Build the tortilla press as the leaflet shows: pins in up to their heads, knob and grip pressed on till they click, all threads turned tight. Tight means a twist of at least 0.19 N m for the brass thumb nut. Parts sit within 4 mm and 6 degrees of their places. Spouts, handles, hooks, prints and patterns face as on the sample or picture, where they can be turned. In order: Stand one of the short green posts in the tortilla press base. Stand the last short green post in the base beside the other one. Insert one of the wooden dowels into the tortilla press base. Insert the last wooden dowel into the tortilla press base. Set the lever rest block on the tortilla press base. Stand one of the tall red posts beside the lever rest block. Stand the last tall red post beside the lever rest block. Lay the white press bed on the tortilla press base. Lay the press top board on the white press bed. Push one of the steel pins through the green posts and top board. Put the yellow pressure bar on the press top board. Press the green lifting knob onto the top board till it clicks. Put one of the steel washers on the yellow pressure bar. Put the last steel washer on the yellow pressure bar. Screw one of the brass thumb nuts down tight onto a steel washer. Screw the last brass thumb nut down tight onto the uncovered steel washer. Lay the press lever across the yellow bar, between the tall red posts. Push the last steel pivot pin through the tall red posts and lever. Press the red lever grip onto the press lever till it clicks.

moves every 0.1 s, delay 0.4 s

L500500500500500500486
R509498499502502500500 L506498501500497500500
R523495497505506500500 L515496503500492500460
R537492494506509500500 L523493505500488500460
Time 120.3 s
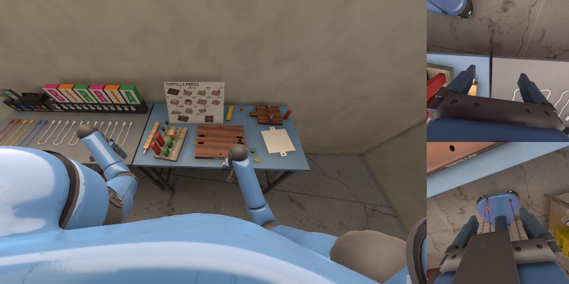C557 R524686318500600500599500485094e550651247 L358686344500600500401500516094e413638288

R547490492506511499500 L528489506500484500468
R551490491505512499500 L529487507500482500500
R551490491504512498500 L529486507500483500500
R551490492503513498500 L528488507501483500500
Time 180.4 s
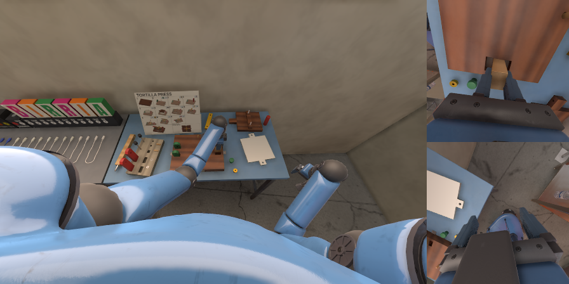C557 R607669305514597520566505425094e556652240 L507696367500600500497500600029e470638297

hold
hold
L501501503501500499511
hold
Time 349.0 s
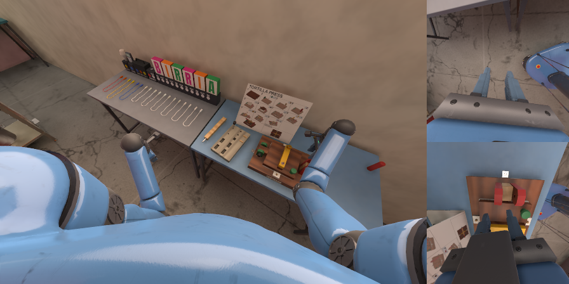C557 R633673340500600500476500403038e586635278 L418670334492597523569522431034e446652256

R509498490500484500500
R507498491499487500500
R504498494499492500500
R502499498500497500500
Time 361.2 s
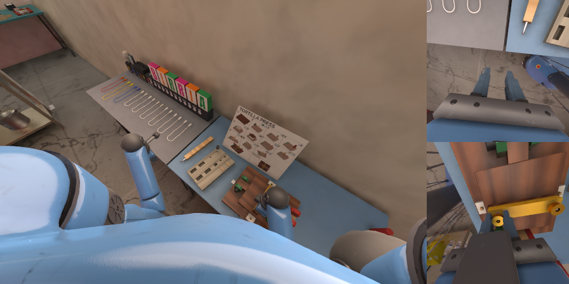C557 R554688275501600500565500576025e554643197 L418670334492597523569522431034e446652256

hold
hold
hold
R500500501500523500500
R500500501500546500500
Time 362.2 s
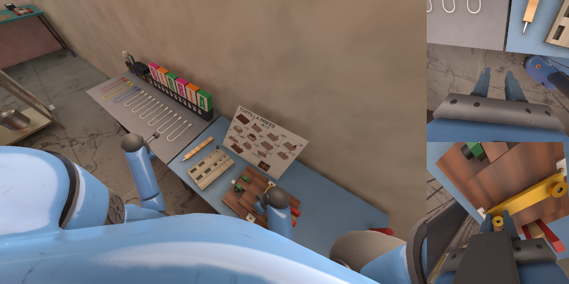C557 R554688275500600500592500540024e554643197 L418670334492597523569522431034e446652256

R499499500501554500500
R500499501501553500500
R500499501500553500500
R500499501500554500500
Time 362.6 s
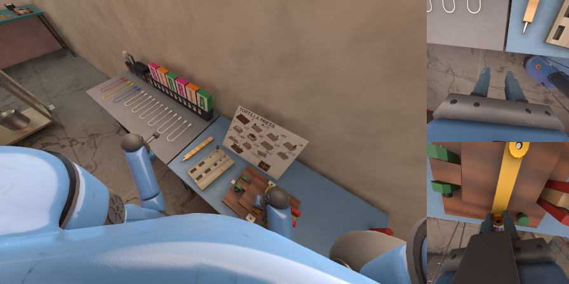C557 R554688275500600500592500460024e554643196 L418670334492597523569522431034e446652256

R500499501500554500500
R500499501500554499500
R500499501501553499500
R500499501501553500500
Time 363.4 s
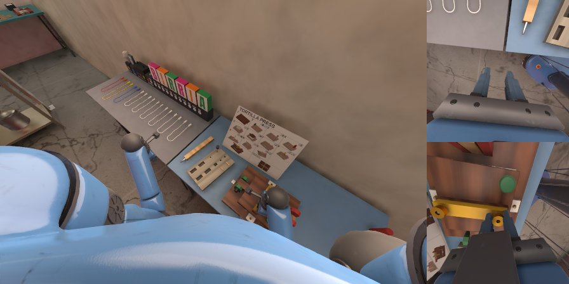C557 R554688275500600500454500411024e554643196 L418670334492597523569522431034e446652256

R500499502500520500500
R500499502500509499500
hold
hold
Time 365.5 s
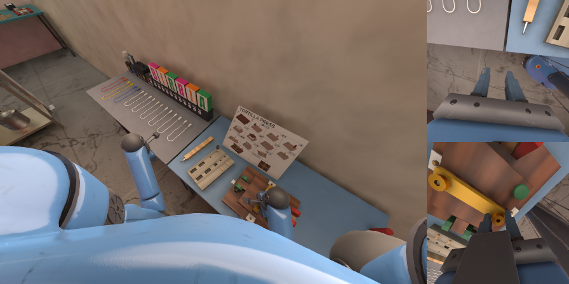C557 R554688275500600500521500402031e554643196 L418670334492597523569522431034e446652256

R500500500499446500500
R500500500499446500500
R500500500500446500500
R500500500500446500500
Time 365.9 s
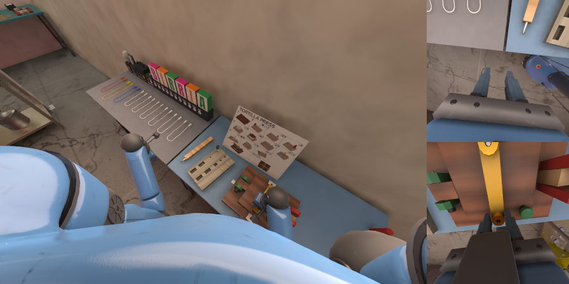C557 R554688275500600500586500449031e554643196 L418670334492597523569522431034e446652256

R500500500500447500500
R500500500499447500500
R500500500499446500500
R500499500500446500500
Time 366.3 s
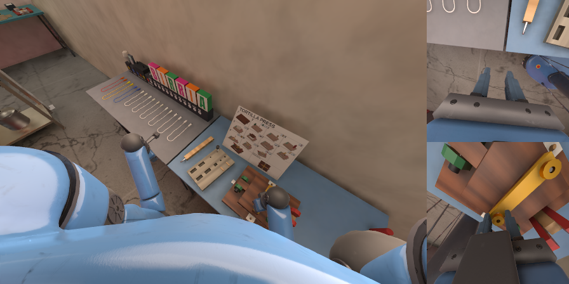C557 R554688275500600500595500530031e554643196 L418670334492597523569522431034e446652256

R500499500500446500500
R500500500500446500500
R500500500500446500500
R500500499500446500500
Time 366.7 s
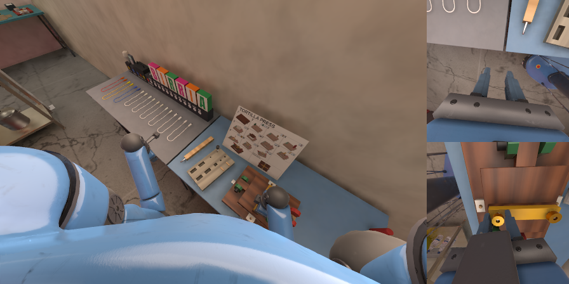C557 R554688275500600500543500590031e554643197 L418670334492597523569522431034e446652256

R500500500500447500500
R500500500499447500500
R500500500499449500468
R501500500500463500500
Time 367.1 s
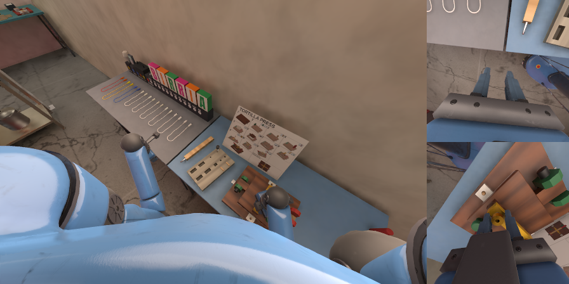C557 R554688275500600500462500592031e554643196 L418670334492597523569522431034e446652256

R501501499500480500500
R500501499500492500500
hold
hold
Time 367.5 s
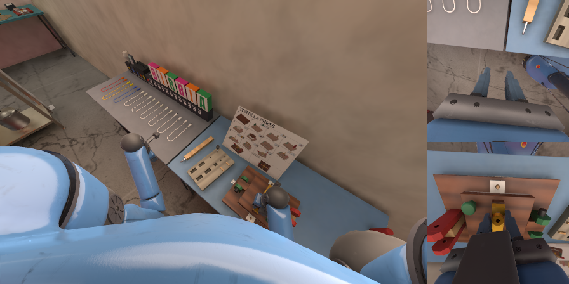C557 R554688275500600500407501537031e554643197 L418670334492597523569522431034e446652256

hold
R500501499500500500500
hold
hold
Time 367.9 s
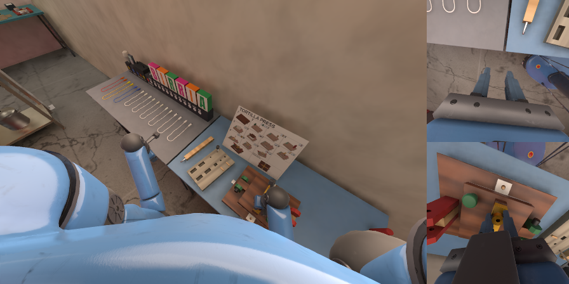C557 R554688275500600500402500518024e554643196 L418670334492597523569522431034e446652256

R500501499500524500500
R500501499500547500500
R500501499500554500500
R500501499500555500500
R500501500500555500500
R500501500501555500500
R499501500501555500500
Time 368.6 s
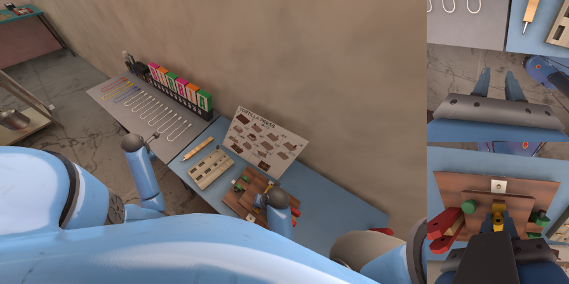C557 R554688275500600500414500550024e554643196 L418670334492597523569522431034e446652256

R499501500500555500500
R499501500500555500500
R499501500501555500500
R500501501501555500500
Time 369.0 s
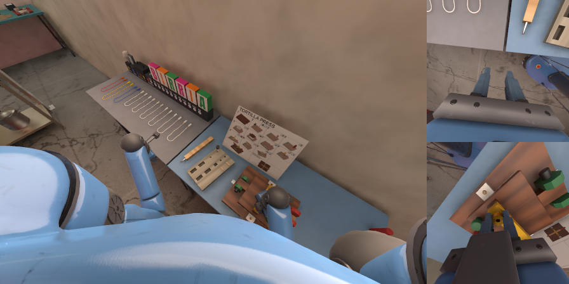C557 R554688275500600500478500598024e554643196 L418670334492597523569522431034e446652256

R500501501500555500500
R500500501500555500500
R500500501501555500500
R500500501501555500500
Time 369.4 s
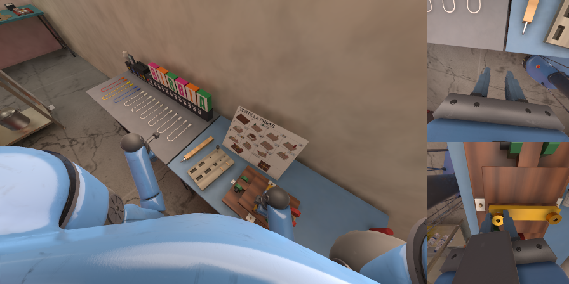C557 R554688275500600500557500582024e554643196 L418670334492597523569522431034e446652256

R500500501500555500500
R500500501500554499500
R501500501500554499500
R501500501501554500500
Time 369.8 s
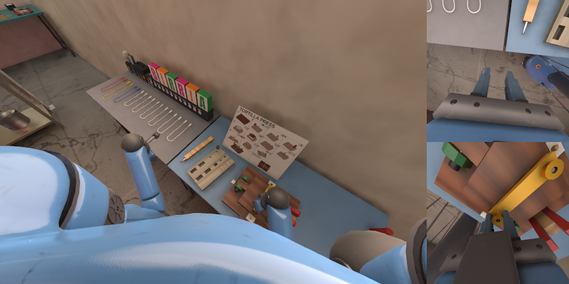C557 R554688275500600500599500512024e554643196 L418670334492597523569522431034e446652256

R501500501501554500500
R500500501500554500500
R500500501500554500500
R501500500501554499500
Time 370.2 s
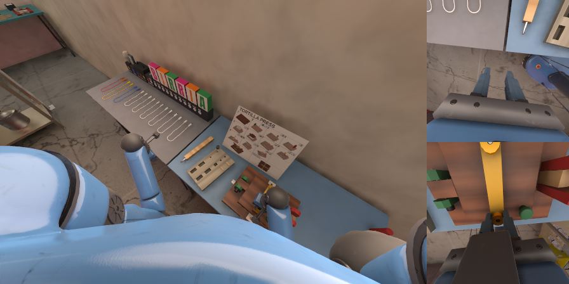C557 R554688275500600500576500435024e554643196 L418670334492597523569522431034e446652256

R501500500500554499500
R500500500500554500500
R500500500501554500500
R500500500501554500500
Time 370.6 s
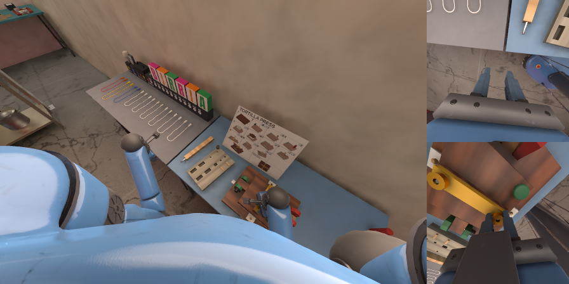C557 R554688275500600500503500400024e554643196 L418670334492597523569522431034e446652256

R500500500500551500510
R500500500500536500507
R500500500500520499500
R500500500500509499500
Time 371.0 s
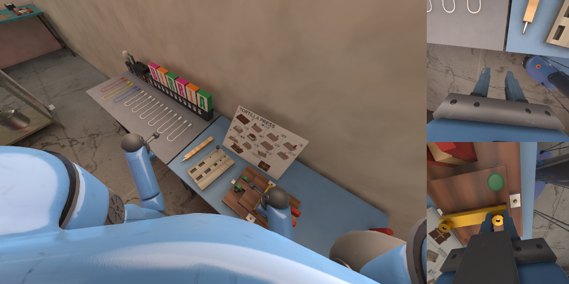C557 R554688275500600500428500431024e554643196 L418670334492597523569522431034e446652256

hold
hold
hold
hold
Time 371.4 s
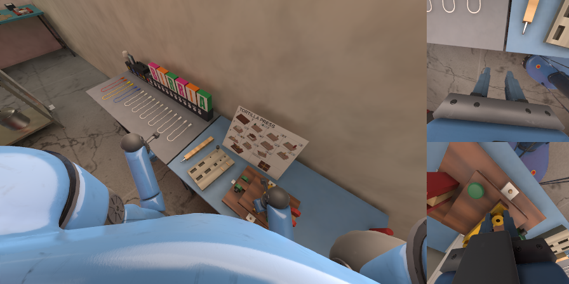C557 R554688275500600500402500480031e554643196 L418670334492597523569522431034e446652256

R500499499500477500500
R500499499500454501500
R500500500500447501500
R500500500500446500500
R500500500500446500500
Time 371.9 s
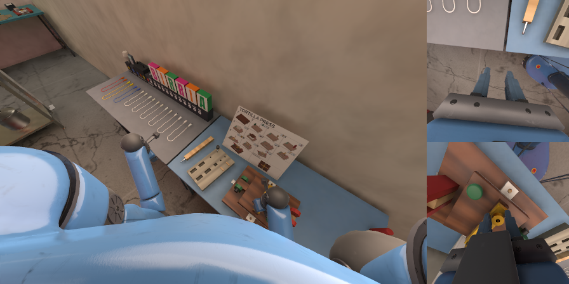C557 R554688275501600500403501477031e554643196 L418670334492597523569522431034e446652256

R500500500500446500500
R500500500499446500500
R500500500499446500500
R500500500500446500500
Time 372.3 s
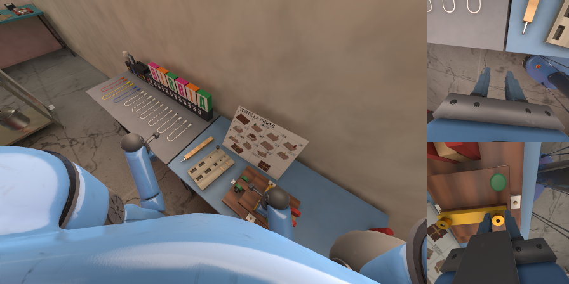C557 R554688275500600500450500413031e554643196 L418670334492597523569522431034e446652256

R500500500500446500500
R500499500500446500500
R500499500500446500500
R500500500499446500500
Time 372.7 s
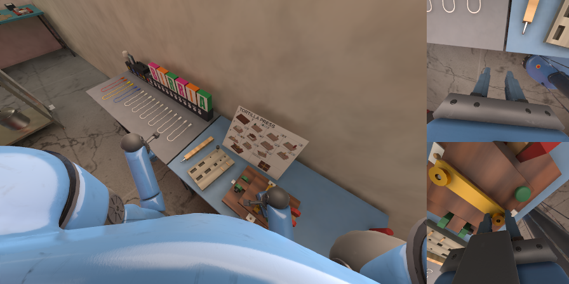C557 R554688275500600500530500405031e554643196 L418670334492597523569522431034e446652256

R500500500499446500500
R500500500500447500500
R500500500500447500500
R500500500500446500500
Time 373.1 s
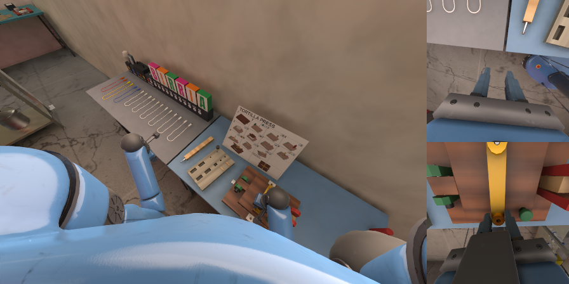C557 R554688275500600500591500458031e554643196 L418670334492597523569522431034e446652256

R500500500500446500500
R500500500499446500500
R500500500499446500500
R500500500500446500500
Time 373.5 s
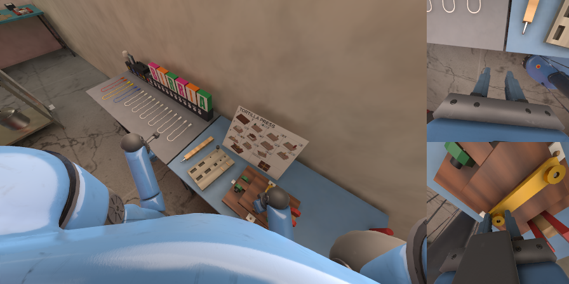C557 R554688275500600500592500538031e554643196 L418670334492597523569522431034e446652256

R500499500500446500500
R500499500500446500500
R500500500500446500500
R500500500500447500500
